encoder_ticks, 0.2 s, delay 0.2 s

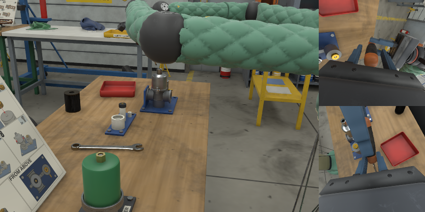R joints 94 53 -91 94 -55 65 124, 836 -214 189, -1 66 -75, 100 1 0, 26. L joints 95 21 -90 88 114 -51 60, 836 -183 219, 1 -70 -72, 0 -72 70, 55. Torso joints 568. Camera 399 1098 467, 27 -89 -36, -95 -30 2
3114,2648,1011,3119,1424,2793,3457,26,3123,2293,1025,3045,3342,1463,2729,55,568

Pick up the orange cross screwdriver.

3114,2648,1011,3119,1425,2793,3457,0,3123,2293,1025,3045,3343,1462,2729,0,568
